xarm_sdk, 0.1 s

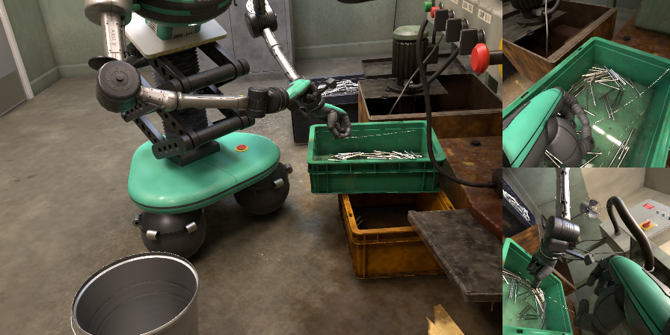R 413 165 476, 21 68 -70, -38 72 58, 13, tips 17 27 106, 17 67 108, 7 44 74, -10 40 65, -21 39 59. L 382 327 311, 50 -9 -86, 11 -98 17, 0, tips 18 -39 106, 19 -51 108, 6 -45 64, -10 -42 57, -22 -41 52. Camera 1310 -720 952, -72 52 -46, 62 77 -10
right.set_servo_cartesian([413.4, 164.7, 475.6, 140.5, 24.2, -170.7])
right.set_gripper_position(116)
right.move_thumb(17.2, 27.0, 105.9)
right.move_index(17.2, 66.6, 108.0)
right.move_middle(6.6, 43.6, 73.8)
right.move_ring(-10.2, 40.3, 65.5)
right.move_little(-21.1, 38.7, 59.3)
left.set_servo_cartesian([382.0, 327.1, 311.4, 169.1, -28.8, 11.9])
left.set_gripper_position(0)
left.move_thumb(17.6, -38.9, 105.8)
left.move_index(19.2, -51.2, 107.5)
left.move_middle(6.1, -45.0, 64.2)
left.move_ring(-10.2, -42.1, 57.4)
left.move_little(-21.7, -41.0, 52.4)

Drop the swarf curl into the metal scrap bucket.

right.set_servo_cartesian([405.0, 213.1, 469.7, 138.9, 23.4, -169.1])
right.set_gripper_position(115)
right.move_thumb(17.1, 26.9, 105.9)
right.move_index(17.7, 67.0, 107.5)
right.move_middle(6.6, 43.6, 73.5)
right.move_ring(-10.1, 40.4, 65.4)
right.move_little(-20.8, 39.1, 59.3)
left.set_servo_cartesian([369.4, 316.3, 338.3, 163.4, -32.6, 11.6])
left.set_gripper_position(5)
left.move_thumb(18.3, -41.7, 105.4)
left.move_index(19.8, -47.2, 105.2)
left.move_ring(-10.7, -42.7, 57.4)
left.move_little(-21.3, -40.2, 52.6)
